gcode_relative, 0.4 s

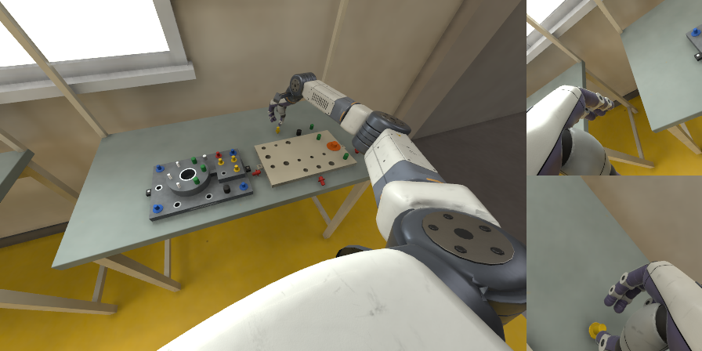R 722 -431 71, 0 0 -100, 98 17 0, 29, tips 15 24 124, 24 69 126, 7 69 126, -10 40 66, -21 39 59. L 373 399 325, 0 0 -100, -100 0 0, 96, tips 15 12 123, 21 -106 124, 4 -106 125, -13 -107 122, -28 -104 102. Base. Head -28 50. Camera 118 -37 542, 56 -30 -77, -47 -88 0

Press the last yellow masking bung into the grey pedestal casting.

T1 G91 G1 X-0.5 Y-8.1 Z-5.3 A0.0 B0.0 C0.0 S29.3
